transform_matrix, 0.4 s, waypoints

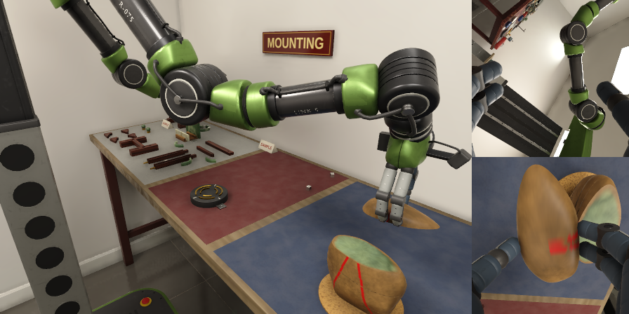R 410 -707 177, -2 -1 -100, -98 -20 2, 53, tips 0 -37 144, 12 32 146, -12 34 146. L 479 18 283, -65 -76 0, 50 -43 76, 91, tips 0 55 145, 12 -54 146, -12 -54 146. Base. Camera -94 -930 480, 53 76 -38, 81 -59 -4
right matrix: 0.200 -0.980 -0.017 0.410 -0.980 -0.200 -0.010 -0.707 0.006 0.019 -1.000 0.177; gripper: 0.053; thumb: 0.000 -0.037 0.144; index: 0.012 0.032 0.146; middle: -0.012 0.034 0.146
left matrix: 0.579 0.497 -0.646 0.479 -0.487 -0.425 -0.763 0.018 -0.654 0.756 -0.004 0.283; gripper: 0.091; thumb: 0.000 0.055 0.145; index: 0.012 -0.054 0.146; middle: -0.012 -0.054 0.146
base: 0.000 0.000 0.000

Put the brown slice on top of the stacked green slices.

right matrix: 0.136 -0.991 -0.017 0.378 -0.991 -0.135 -0.009 -0.702 0.006 0.018 -1.000 0.169; gripper: 0.038; thumb: 0.000 -0.016 0.140; index: 0.012 0.016 0.142; middle: -0.012 0.017 0.143
left matrix: 0.579 0.497 -0.646 0.479 -0.488 -0.424 -0.763 0.018 -0.653 0.757 -0.004 0.283; gripper: 0.092
